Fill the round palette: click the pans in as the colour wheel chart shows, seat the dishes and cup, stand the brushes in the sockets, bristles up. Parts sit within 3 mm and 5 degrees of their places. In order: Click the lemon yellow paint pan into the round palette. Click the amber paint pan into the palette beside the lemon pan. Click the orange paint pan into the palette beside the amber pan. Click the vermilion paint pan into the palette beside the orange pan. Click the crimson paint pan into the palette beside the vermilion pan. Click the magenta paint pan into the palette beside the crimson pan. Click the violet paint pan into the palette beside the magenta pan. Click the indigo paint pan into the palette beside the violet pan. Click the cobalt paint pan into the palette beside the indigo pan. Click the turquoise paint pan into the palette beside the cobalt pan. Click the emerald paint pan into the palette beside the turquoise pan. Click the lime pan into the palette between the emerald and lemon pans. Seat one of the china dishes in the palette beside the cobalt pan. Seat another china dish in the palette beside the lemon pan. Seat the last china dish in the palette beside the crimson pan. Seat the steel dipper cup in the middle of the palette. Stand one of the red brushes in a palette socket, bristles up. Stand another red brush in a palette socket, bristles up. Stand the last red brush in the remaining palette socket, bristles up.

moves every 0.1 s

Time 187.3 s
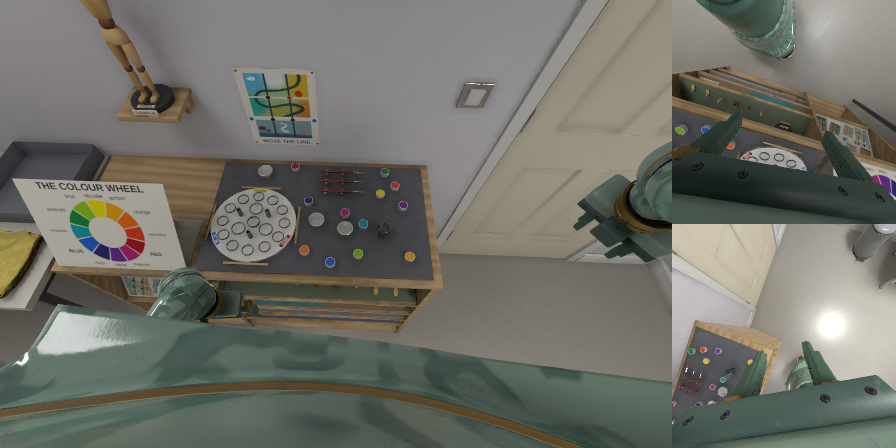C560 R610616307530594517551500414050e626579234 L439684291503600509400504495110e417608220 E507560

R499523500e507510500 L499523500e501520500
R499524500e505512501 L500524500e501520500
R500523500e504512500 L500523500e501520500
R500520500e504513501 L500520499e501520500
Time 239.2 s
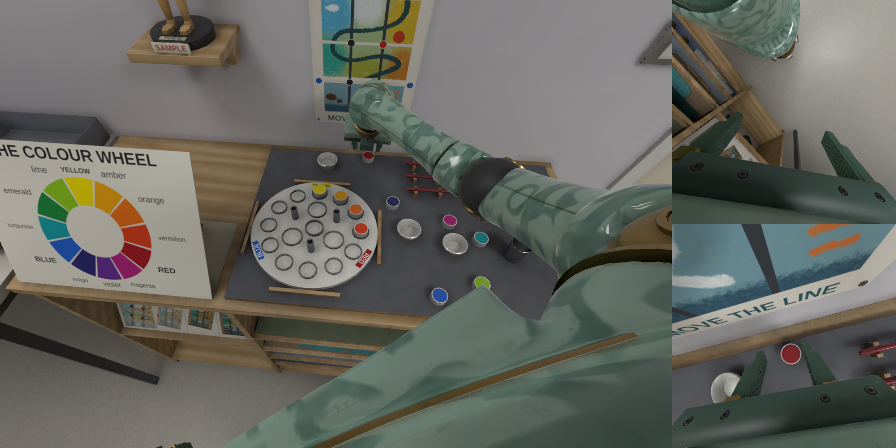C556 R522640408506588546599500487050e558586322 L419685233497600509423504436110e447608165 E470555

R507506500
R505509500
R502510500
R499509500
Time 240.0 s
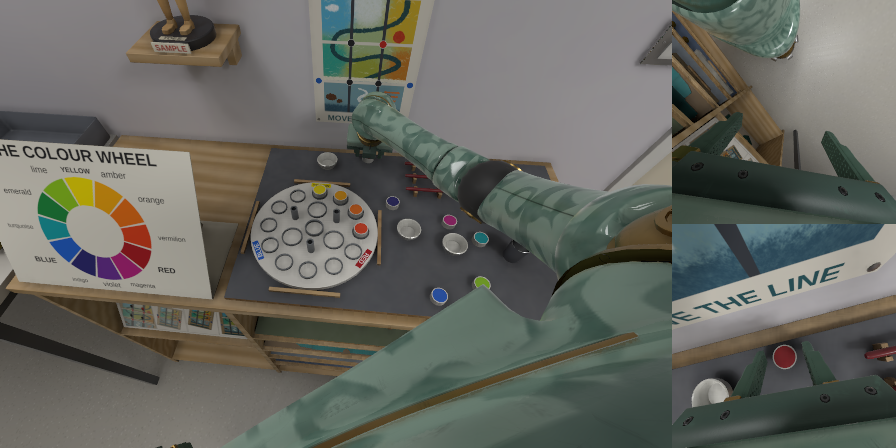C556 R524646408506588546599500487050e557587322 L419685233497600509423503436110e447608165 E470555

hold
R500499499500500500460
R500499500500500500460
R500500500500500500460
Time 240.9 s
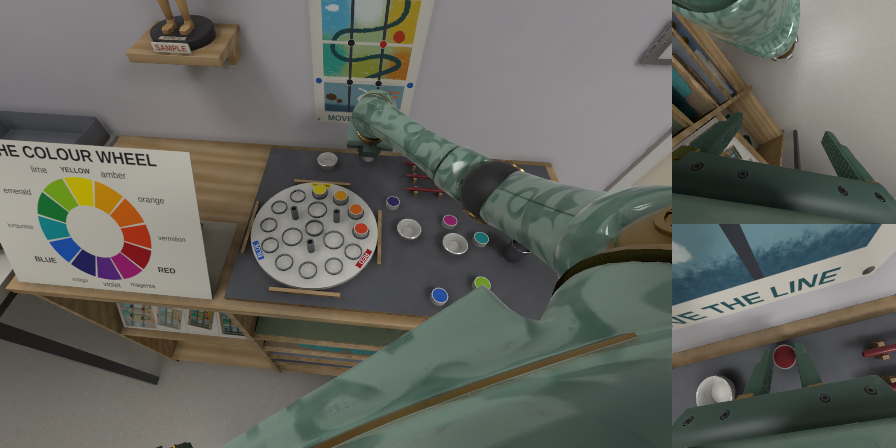C556 R523643407506588546599500487030e558587321 L419685233497600509423503436110e447608165 E470555

R497477477500498500500
R494481462
R493485454500498500500e522517478
R492489451499497500500
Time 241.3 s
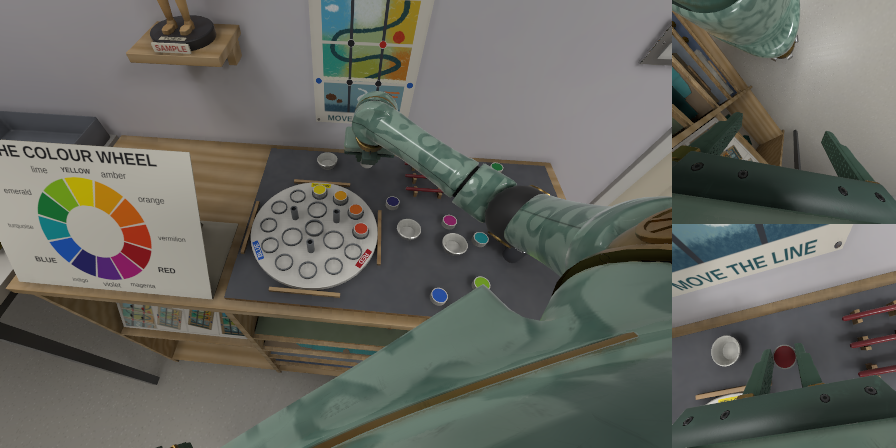C556 R520636391504588547600501490030e568592315 L419685233497600509423504436110e446608165 E470555

R492493451499497500500
R492495450
R491496450499498500500
R491497450499497500500
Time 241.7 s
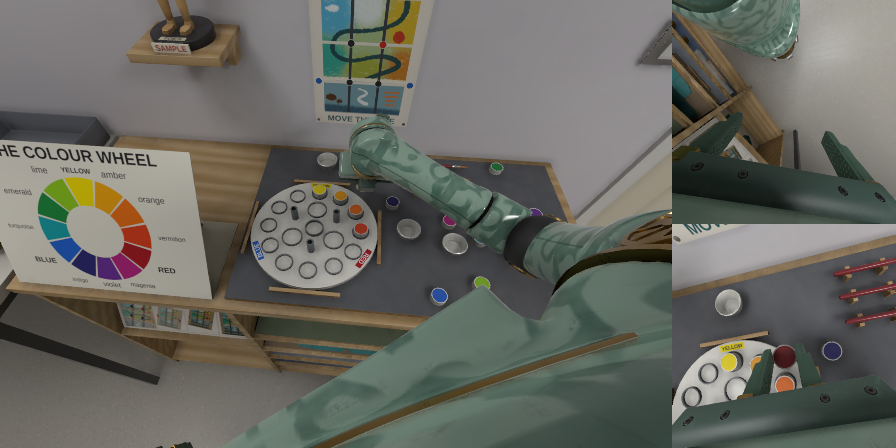C556 R516634368502588547600501494030e575598305 L419685233497600509423504436110e446608165 E470555

R492498451500497499500
R491499450500498499500e502515477
R491499450499498500500e499516475
R491500450499498500500
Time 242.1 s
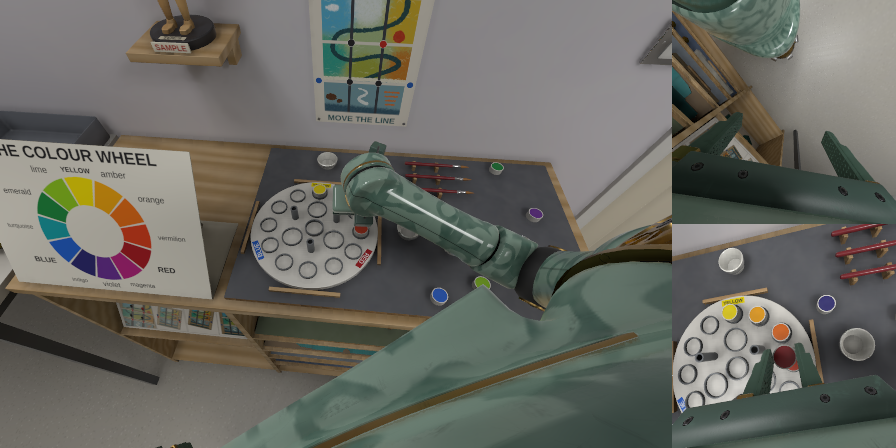C556 R513633346500588547600501498030e577604295 L419685233497600509423504436110e447608165 E470555

R492504454500498500500
R493507461500498500500
R496511477
R499514492
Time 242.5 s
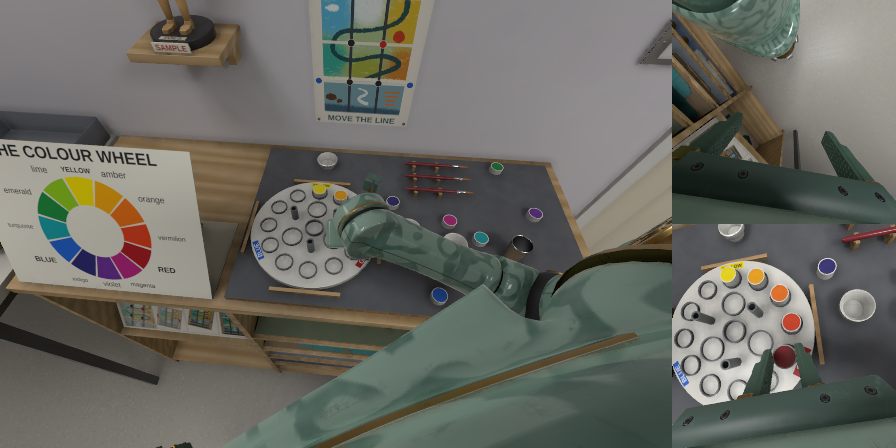C556 R510637333499588547600501501030e577607287 L419685233497600509423504436110e447608165 E470555

R500512499
R500507500
hold
hold
hold
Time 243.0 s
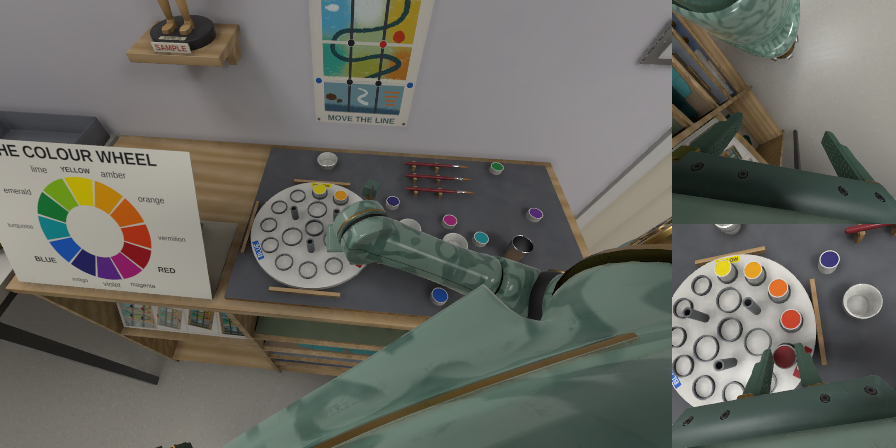C556 R510640333499588547600501501030e578607287 L419685233497600509423504436110e447608165 E470555

R500500500
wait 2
R500504500
R500507500
R500508500
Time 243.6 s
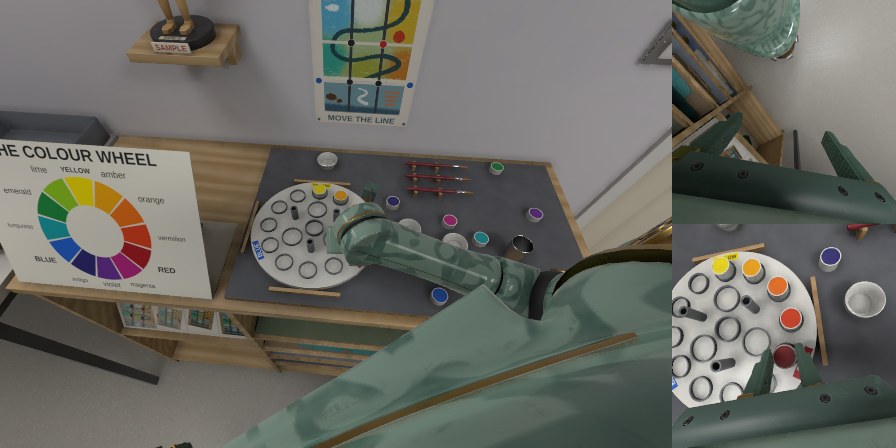C556 R510642333499588547600501501030e579607287 L419685233497600509423504436110e447608165 E470555

R500507500
R500507500
R500508500
R500509500
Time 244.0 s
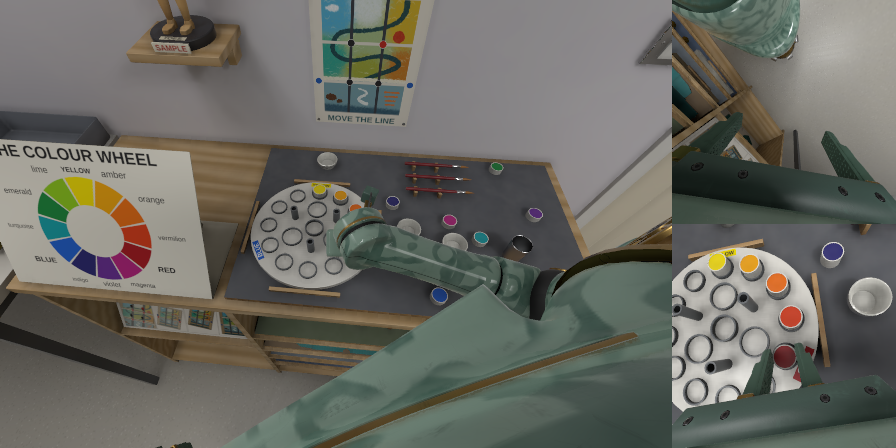C556 R510644333499588548600501501030e579606288 L419685233497600509423504436110e447608165 E470555

R500511500
R500511500
R500508500
R500501500
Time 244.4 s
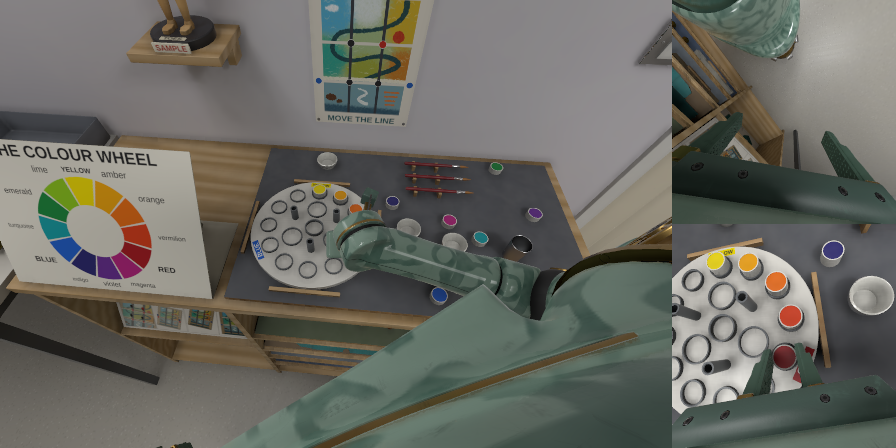C556 R510645334499588548600501500030e579606288 L419685233497600509423504436110e447608165 E470555

R500496500
R500494500
hold
hold
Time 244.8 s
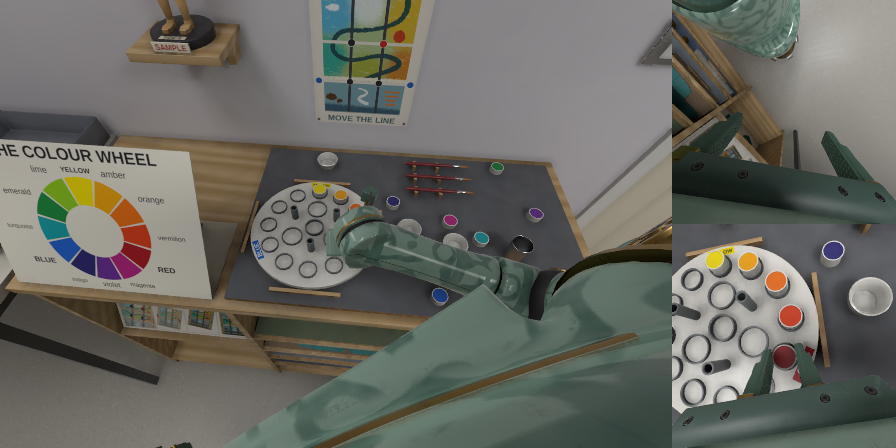C556 R510644333500589546600500501030e579606287 L419685233497600509423503436110e447608165 E470555

hold
R500497499501500500512
hold
hold
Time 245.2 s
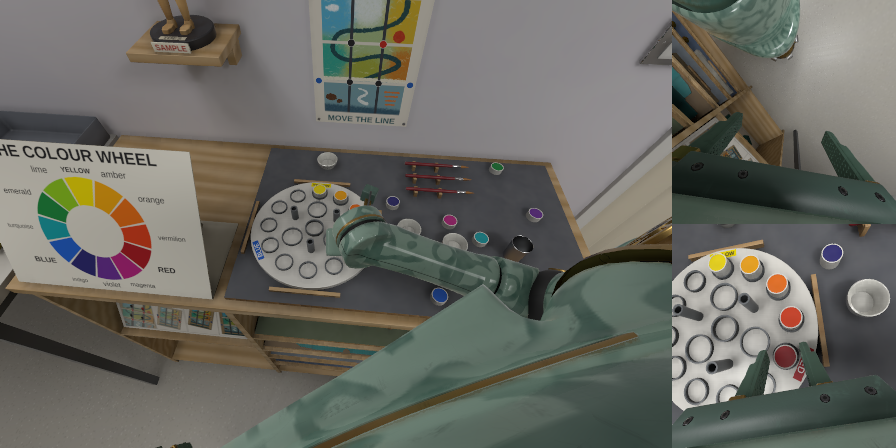C556 R510643333500588547600500501042e579607287 L419685233497600509423504436110e447608165 E470555

hold
R500501500
hold
hold
hold
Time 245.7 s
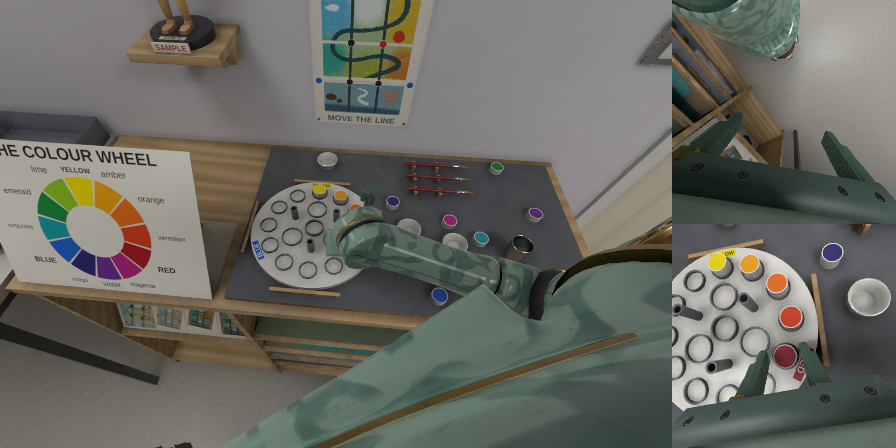C556 R510643333500588547600500501042e579606287 L419685233497600509423504436110e447608165 E470555

R502489501499500500500
R506479502498500500500
R520479507496502500500
R535483512494503500500
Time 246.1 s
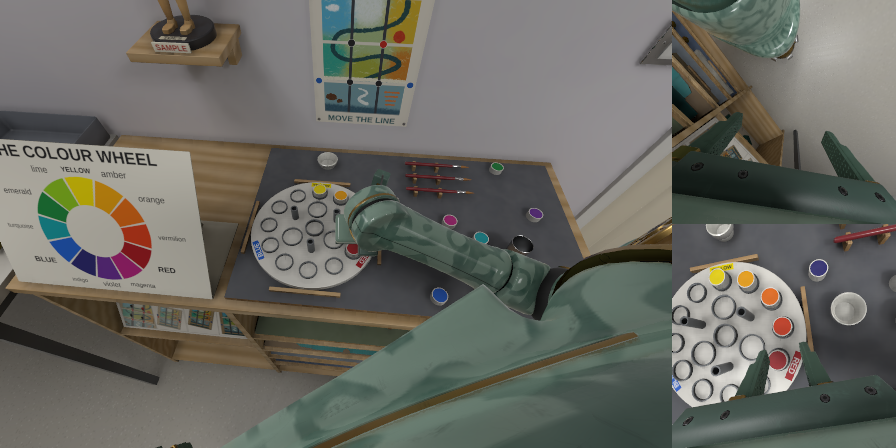C556 R516636335500590543600500499042e581606288 L419685233497600509423504436110e447608165 E470555

R543488515493503500500
R545493516493503500508e535478504
R545495516493503500500e535476502
R546497516493503500500e534474501
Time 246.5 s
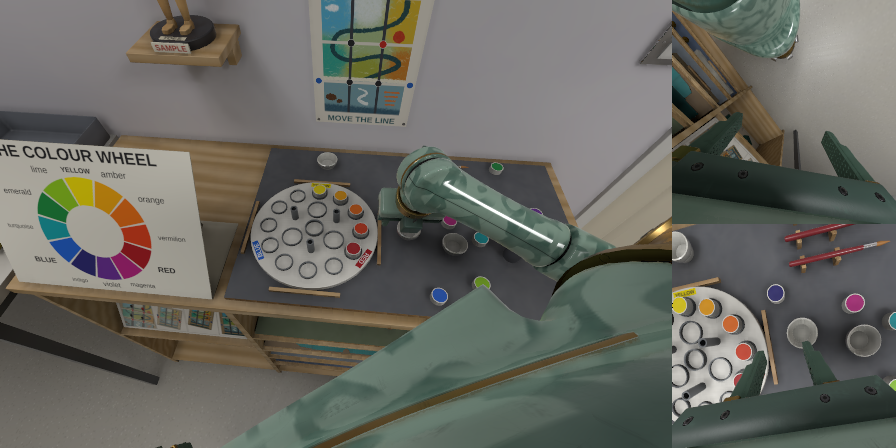C556 R536632342501594533600501494050e596596290 L419685233497600509423504436110e447608165 E470555

R546499516493503500500e531474499
R546500516493503500500e526476497
R546501516493503500500e522479496
R544502516494503500500e517483495
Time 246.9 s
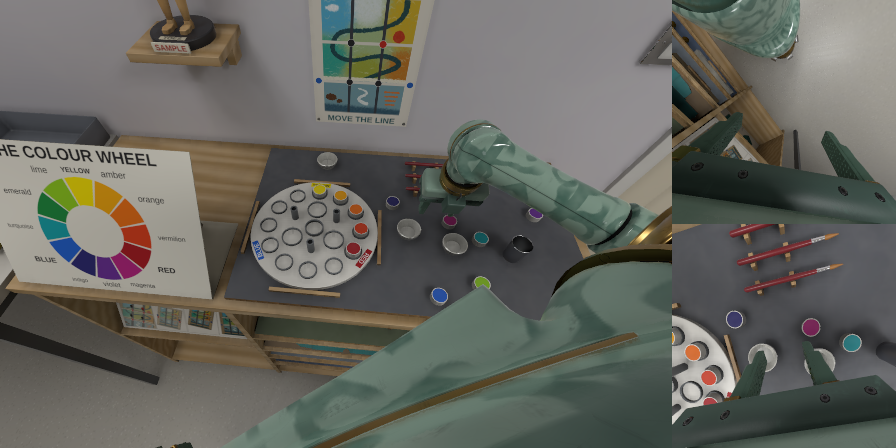C556 R557633349501597522599501490050e608585288 L419685233497600509423504436110e447608165 E470555

R539508514495503500500e510490495
R531513510495502500500e504497495
R517515505
R505514502
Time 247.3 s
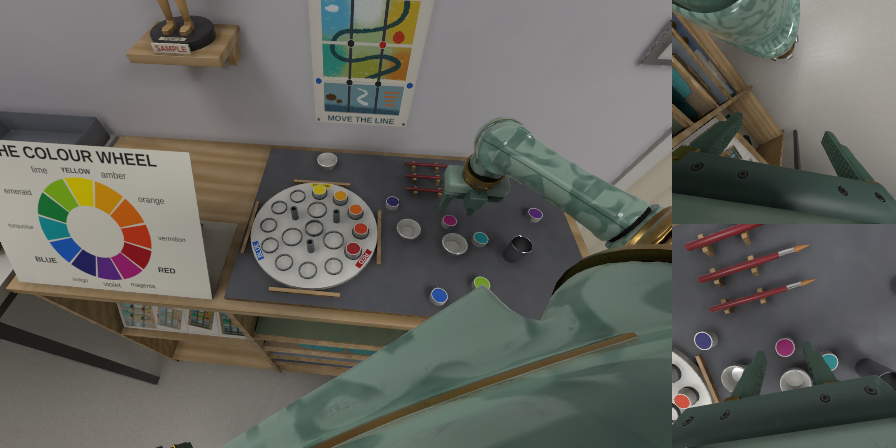C556 R567639353501599517599501488050e610584286 L419685233497600509423503436110e446608165 E470555

R500510500
R499506499
hold
hold
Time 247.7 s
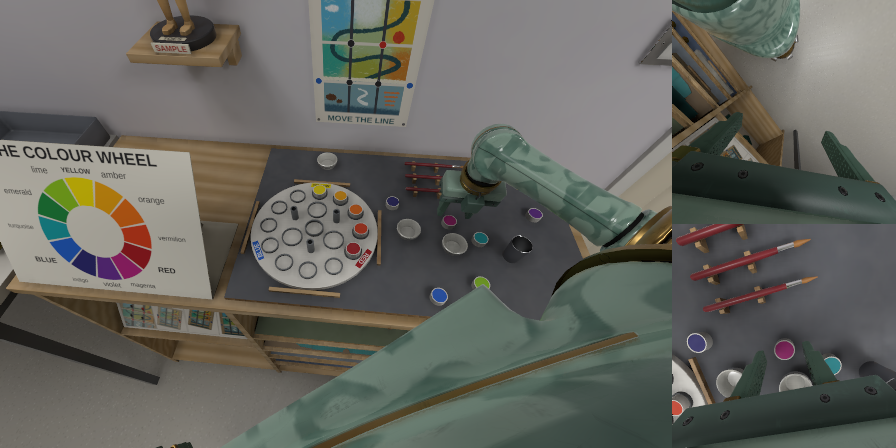C556 R567641353502599517599500488050e609585285 L419685233497600509423503436110e446608165 E470555

hold
hold
R500500500
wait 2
R499506500
R499512500
R499513500
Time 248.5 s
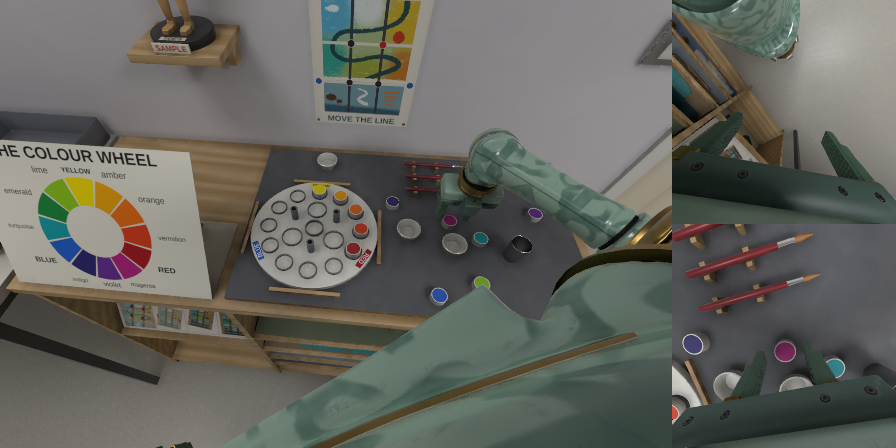C556 R567644353502599517599500488050e608587285 L419685233497600509423504436110e446608165 E470555

R499511499
R500508499
R500504500
R500502500
